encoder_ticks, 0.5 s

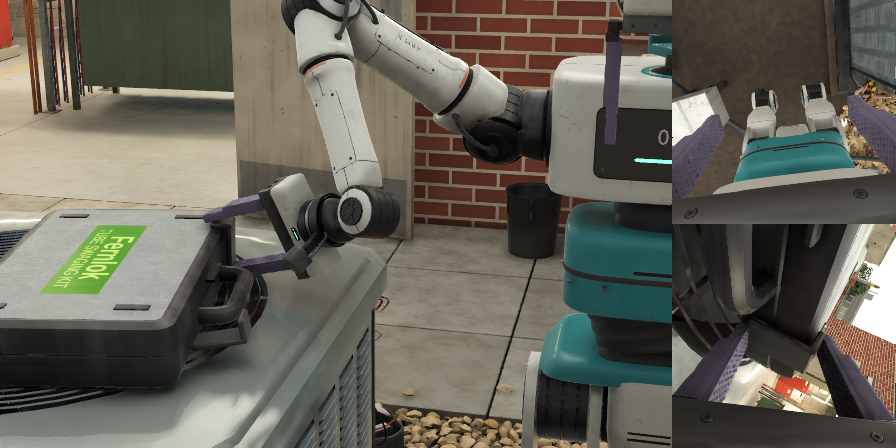R joints -30 134 -4 126 -101 105 -121, 237 -584 1071, -37 -87 -33, 8 -38 92, 71. L joints 147 10 -99 86 -34 97 -105, 303 -7 1264, 0 0 -100, 0 -100 0, 128. Torso joints 386. Camera 1611 -44 1562, -92 -26 -30, -26 96 -1
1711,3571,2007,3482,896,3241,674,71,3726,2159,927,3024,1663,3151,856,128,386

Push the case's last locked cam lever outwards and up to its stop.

1649,3600,2032,3497,901,3271,769,57,3727,2159,927,3021,1663,3154,854,128,384
